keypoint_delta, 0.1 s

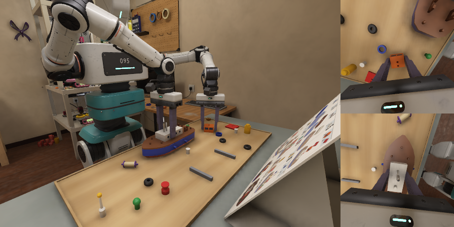R -21 269 629, 0 100 0, -73 0 68, 53. L 185 311 783, 0 100 0, -97 0 25, 52. Base. Camera 1161, -1 29 96, 100 3 0

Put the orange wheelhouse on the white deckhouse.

R500500500512500488488500512 L500500500531500492470500508 B500500500
